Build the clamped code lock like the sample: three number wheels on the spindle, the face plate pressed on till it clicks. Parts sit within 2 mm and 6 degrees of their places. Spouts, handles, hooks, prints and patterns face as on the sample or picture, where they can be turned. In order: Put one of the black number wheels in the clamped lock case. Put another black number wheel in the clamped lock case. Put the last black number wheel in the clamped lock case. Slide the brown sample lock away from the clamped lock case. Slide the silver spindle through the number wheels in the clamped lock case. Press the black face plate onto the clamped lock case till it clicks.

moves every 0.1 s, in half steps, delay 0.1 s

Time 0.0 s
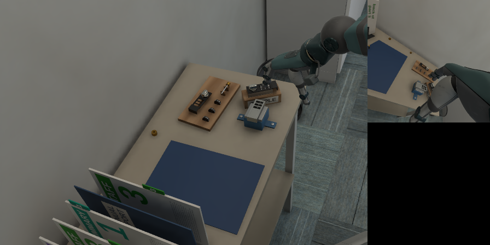C547 R532694442500600499428500569096t515488623i521606624m504606625e617616367

hold
B501500496
B504500487
B509500473
B513500459
R500500503 B516499447
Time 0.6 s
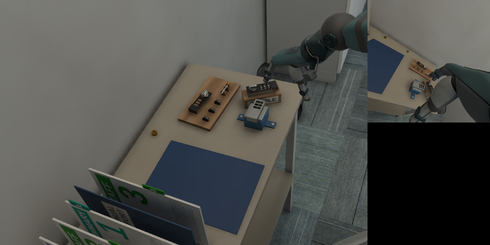C547 R533694448499600499433500574096t515488623i521606624m504606625e614616368

B519499438
B521499431
B523498427
B524498424
B524498425
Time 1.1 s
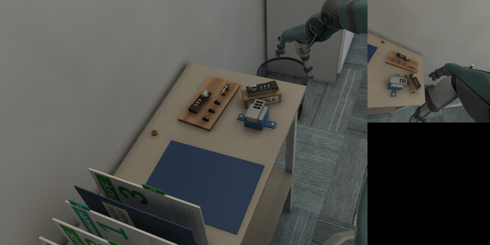C547 R543694469499600500452500587096t515488623i521606624m504606625e603616372

B522498428
B521499433
B518499442
B515499451
B512499461
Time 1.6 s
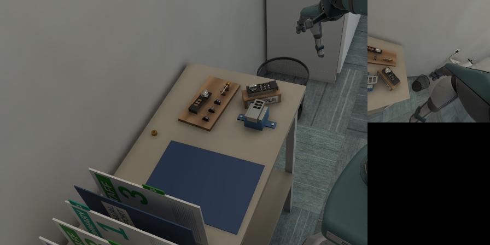C547 R558694490499600500476500597096t515488623i521606624m504606625e590616381

R502500499 B508499475
B504500489
R499500498
hold
R500500500
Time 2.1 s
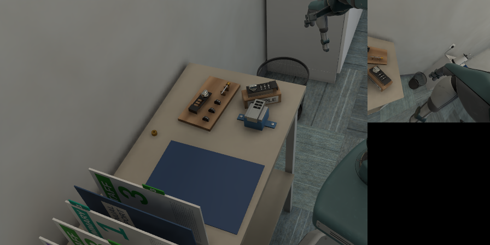C547 R561694493499600500481500598096t515488623i521606624m504606625e588616382

hold
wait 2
Ri499500500m500496500
Ri497500500m500476497
Ri496500500m501449480
Ri495500500m502445456
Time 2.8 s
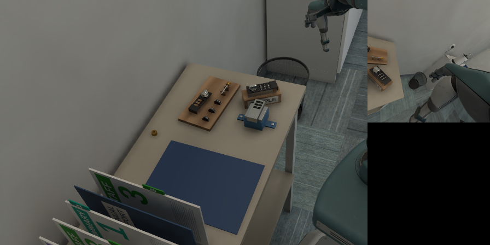C547 R561694493499600500481500598089t515488623i519606624m504579621e588616382

Rm502466457
Rm501488473
hold
Rm500499494
hold
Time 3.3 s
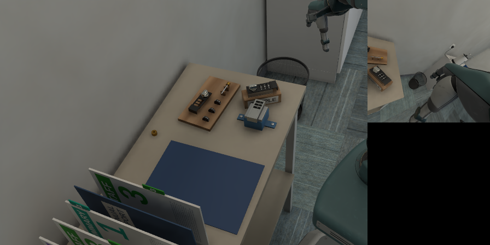C547 R561694493499600500481500598072t515488623i515605624m506544578e588616382

hold
hold
R490504503500498500500t500509502i500485502
R478506507498496501500t500512502i500483502
R474508509494502505500t500513501i500485501
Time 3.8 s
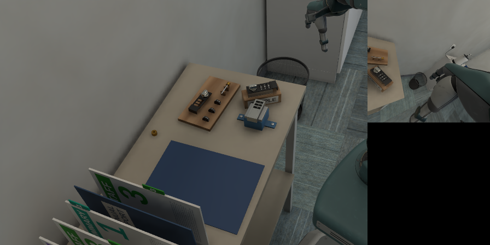C547 R559695493499600499479500598058t515495625i515593626m506544574e588616384

R474510512487512509500t500511500i500489500
R465512516481520514500t500509500i500490500
R454516519477524517500t500510500i500489500
R449518518476526515500t500510500i500489500
R447518516476526515500t500509500i500489500
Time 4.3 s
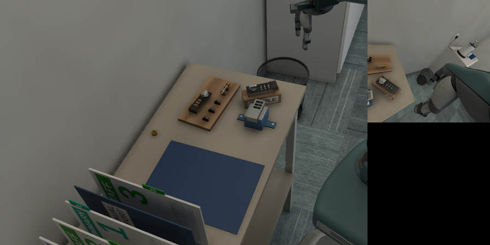C547 R549698497486598483496516599034t515511625i515576626m506544574e586614397

R448520513477528512500t500509500i500494500
R449520512475530510500t500509500i500495500
R451520511477530509500t500506500i500498500
R450522509478530507500t500508498i501488497m500500499
R450522507476530505500t500504499i500499499m500500501
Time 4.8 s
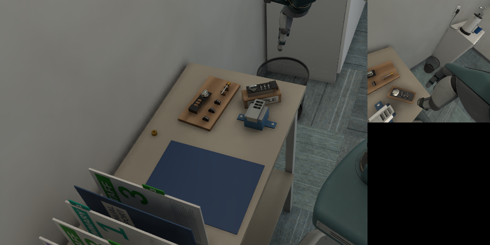C547 R536703499472591470517536592020t515522625i515569626m506544574e581615409

R452522505478532504500m500500501
R454522504480532503500i499505501
R454522501480532500500
R456522500479532498500
R457522499479534495500
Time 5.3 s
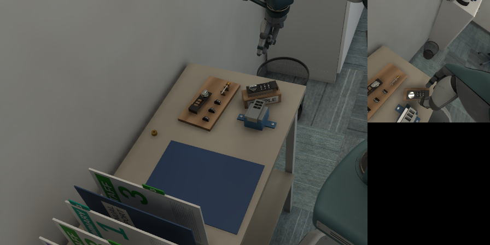C547 R522709500459583461544555571016t515525624i515568625m506544575e572619424

R457522499481534494500
R457522499482532493500
R458522496483532490500
R459522495485534489500
R462522496486534488500
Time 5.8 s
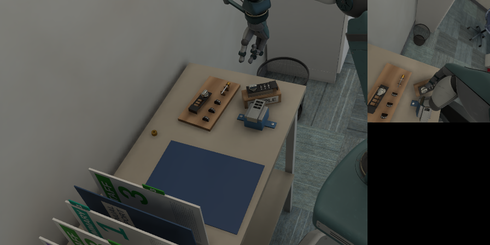C547 R511715499453580462567560544016t515525624i515568625m506544575e563625434

R462522496487534485500
R462522496487534485500
R464522494488532484500
R465524493490532483500
R465524493490532480500
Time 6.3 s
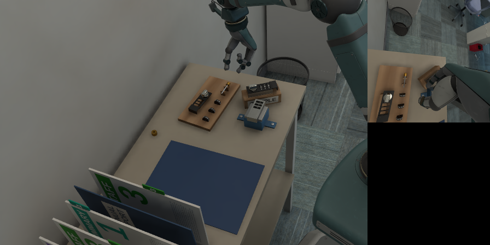C547 R501721498454582466583554517016t515525624i515568625m506544575e555631440

R467524492492532479500
R468524494493530478500
R470524492493530478500
R471524494495530476500
R472524493498530477500
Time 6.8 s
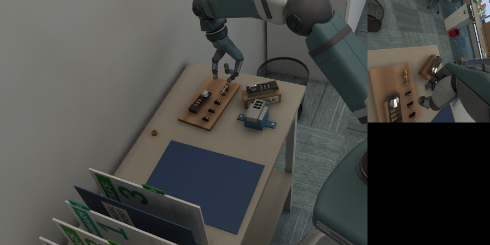C547 R493727496463589473593535487016t515525624i515568625m506544575e543642446

R475526493500528476500
R475528493500528473500
R476528495500528473500
R482526496503528473500
R488524497503526473500
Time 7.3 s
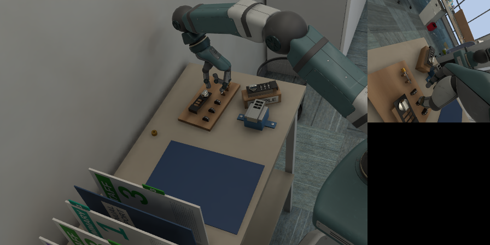C547 R486735495479596481592512462016t515525624i515568625m506544575e532657451

R494520499503522478500
R498516501503516483500
R500506500501508492500
R500502500
hold
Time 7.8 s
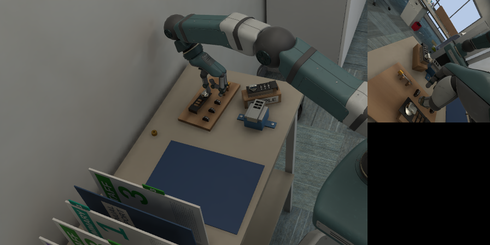C547 R485739494492599485586500449016t515525624i515568625m506544575e527669453

hold
hold
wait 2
R502510499t500502500i500498500m500500499
R505520496m500500497
R506528495m500500499
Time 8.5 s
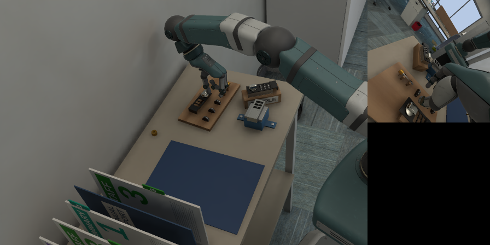C547 R486741494492599485586500449014t516526624i515567625m506544573e527668453

R506532495502502499500t500502500i500498500m500500499
R503530498t499500500i500501500m500500502
R502524499500500500500t500503500i500496500
R500514500t500503500
Rt500504500
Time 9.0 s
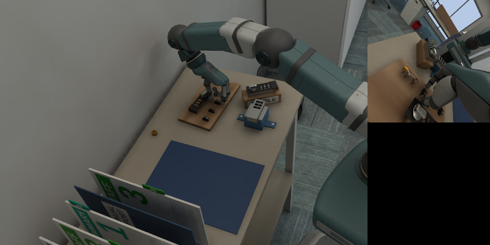C547 R487747493492599486586499448011t515528624i515565625m506544574e527669454

Rt500503500i500495500
R500500500t500501500i499500500
Rt500501500i500497499m500500499
Rm500500497
R500498500t500503499i501496499
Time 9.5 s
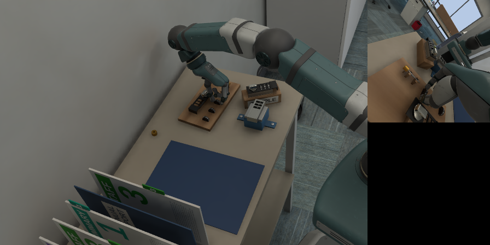C547 R487748493492599486586500448008t515530624i515561625m506544573e527670454

R502490499t500504499m500500497
R503480498m500500497
R509474496499492508500
R512476493497486512500
R511484495497490510500
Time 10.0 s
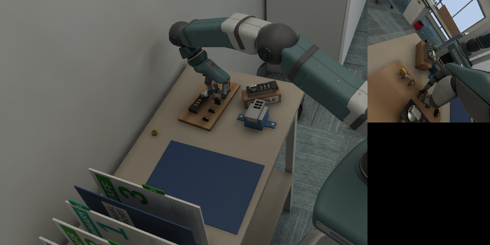C547 R488743492488598484588504453007t515531624i516561625m506544569e529663452

hold
hold
hold
R506494498498488511500
R510488497497476522500
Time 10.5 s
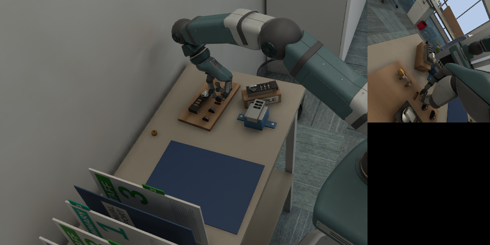C547 R489742492486598483589505455007t515531624i516561625m506544569e530662452

R515482497496472525500
R515484497496470525500
R514486495498470524500
R512486493498470524500
R514486495499468523500
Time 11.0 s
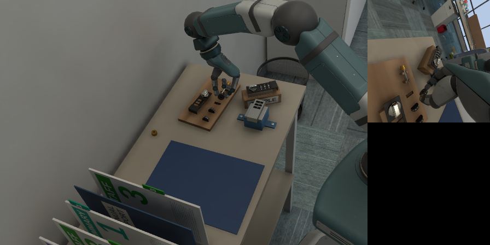C547 R492738491469591474594526480007t515531624i516561625m506544569e537649448

R514488495499468523500
R514488495501468522500
R512490493503468520500
R512490493503468520500
R512490493503466518500
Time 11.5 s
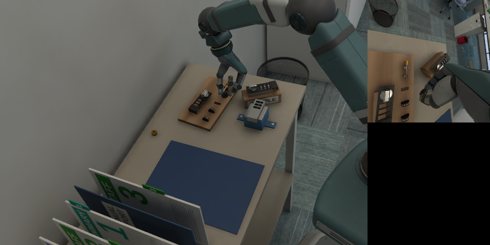C547 R496735489460584462588546511007t515531624i516561625m506544569e546638442

R514492495503466518500
R514492495506466518500
R514492492506466518500
R514492492506466515500
R512494493508466514500t502503499
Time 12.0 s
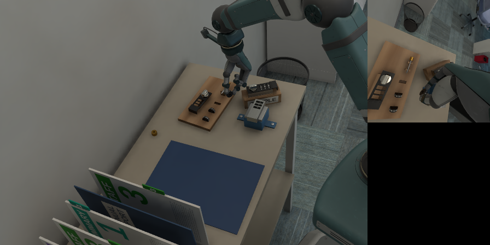C547 R499733487460580454573557537007t515531624i516561625m506544569e551632438

R512494493508464514500
R512494493509464513500
R512496493509464513500
R512496493510466510500
R511496492510466510500
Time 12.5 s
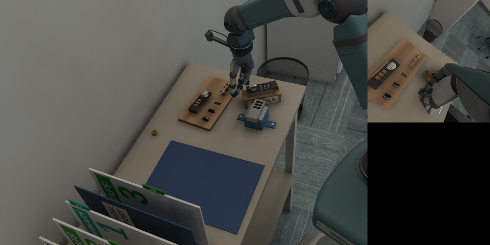C547 R503731485468579448547561564007t517531624i516561625m506544569e558626433

R511496492511464509500
R512494493511464509500t499503500
R512494493513464508500
R511496492513464508500
R511496492514464505500
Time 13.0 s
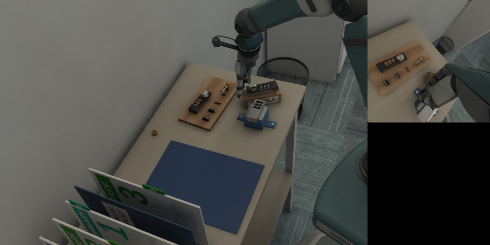C547 R506730483478583448520556580007t516530624i516561625m506544569e561623428

R511496492514466505500
R511496492515466504500
R511498492515464504500
R510498490517464503500
R510498490517466503500
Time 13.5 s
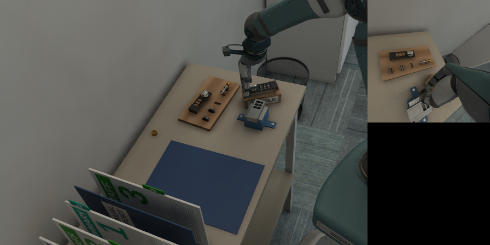C547 R510730481492589456486543589007t516531624i516561625m506544569e567620422

R510498490516466501500
R510498490517466500500
R509498491517466500500
R510500490519466499500
R510500490519466499500
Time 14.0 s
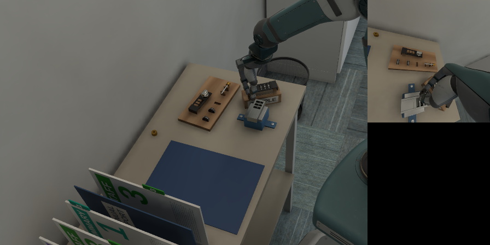C547 R513730479504595470457529586007t516531624i516561625m506544569e571617417

R510500490519466499500
R510500490520466497500
R509502489520468497500
R507504490520468497500
R506508491519468496500
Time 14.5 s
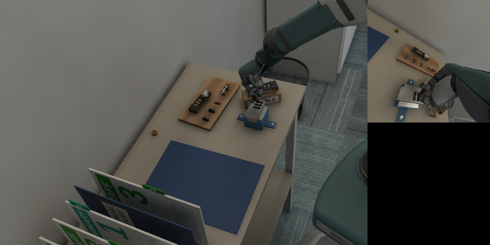C547 R516730477512599489435516574007t516531624i516561625m506544569e574616413

R504510492521468495500
R501512494521468495500
R499510496521468495500
R499510496521470495500
R499508496519476496500
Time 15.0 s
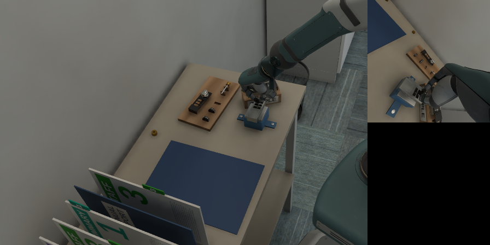C547 R517733477516598513416507554007t516531624i516561625m506544569e575616411

R500506497515482497500
R500502497509490499500
R499500498
hold
hold
hold
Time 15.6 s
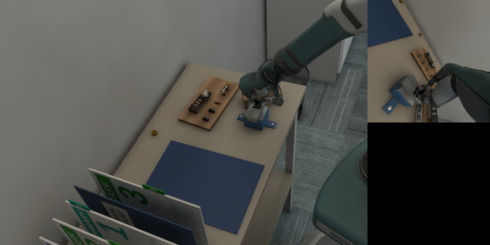C547 R517734476516596524411504545007t516531624i516561625m506544569e575616410

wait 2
R502502499
R503506498
R503508498
R500506497
R498502497500498500500
R497502492
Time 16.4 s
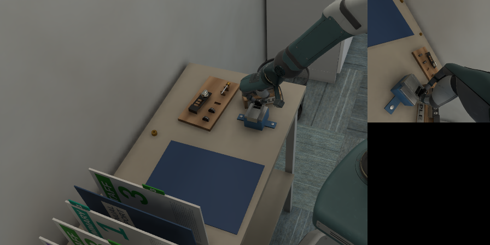C547 R517735476516596524411504545007t516531624i516561625m506544569e575616410

R497500492500498500500
R496500495
hold
R500502500
R501502502
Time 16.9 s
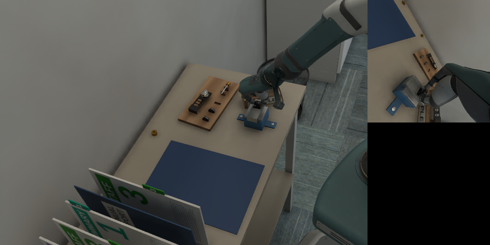C547 R516735474516596524410504544007t516531624i516561625m506544569e575616410

R502502503
R502502506
R502502506500502500500
R502502503
R502502503
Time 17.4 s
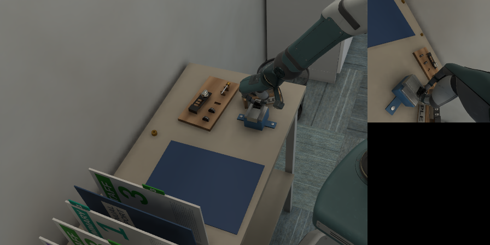C547 R517736476516596524410504544007t516531624i516561625m506544569e574616411

hold
hold
hold
hold
hold
R500502500
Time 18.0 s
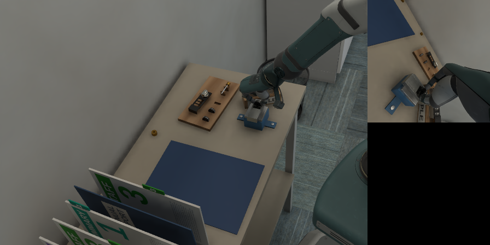C547 R517736476516596524411504544007t516531624i516561625m506544569e574616411

R500504500i500499500
Rt500501500
Rt500499500i500501500
Rt500496500i500503500
Rt500495500i500505500
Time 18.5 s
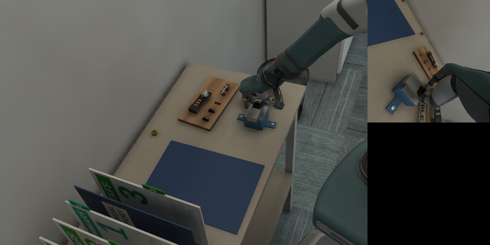C547 R517736476516596524411504544008t516530625i516562625m506544569e574616412

hold
Rt500498500m500500502
Ri500502500
Rm500500502
Ri499501500m500500502
Rm500500502
Rm500500502
hold
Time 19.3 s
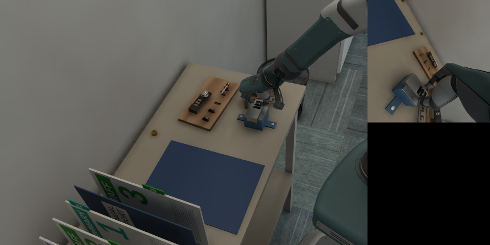C547 R517736476516596524411504544015t515526625i515568626m506544573e574616412

R500498500m500500501
R497486500
R487476499498500501500
R460478497494502505500
R433488497489504508500
R412498495488506511500
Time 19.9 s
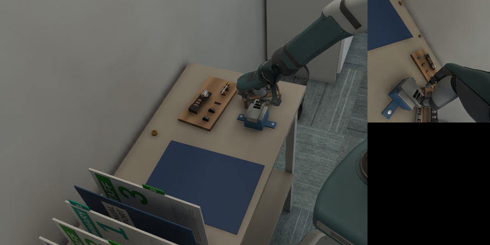C547 R511732475514597521411503545015t515525625i515568626m507544574e573616412

R402504492487506512500
R404512491487508512500
R410520492488508511500
R426526494491506509500
R444528499493504508500
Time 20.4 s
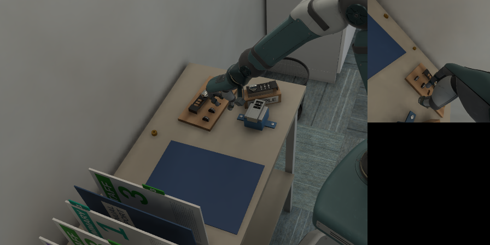C547 R487735474506599509414500551015t515525625i515568626m507544574e559621420

R464526502
R480520503
R492510503
hold
hold
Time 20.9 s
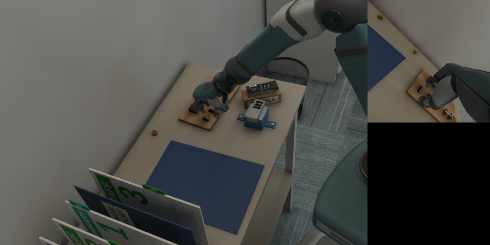C547 R480740474504600507415500552015t515525625i515568626m507544574e554624423

hold
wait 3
R494508502t500501500i500499500
R489516505
R484522509
R483526510
